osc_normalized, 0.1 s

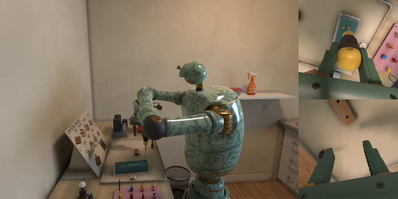R 429 -194 114, 0 0 -100, 94 -33 0, 48. L 403 52 225, 1 0 -100, -13 99 0, 32. Base. Camera 473 1008 605, -9 -98 -20, -100 9 0

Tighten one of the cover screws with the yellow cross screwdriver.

[0.000, 0.000, 0.000, 0.000, 0.000, 0.000, 0.12, 0.000, 0.006, 0.006, -0.003, 0.009, 0.016, 0.55, 0.000, 0.000, 0.000]
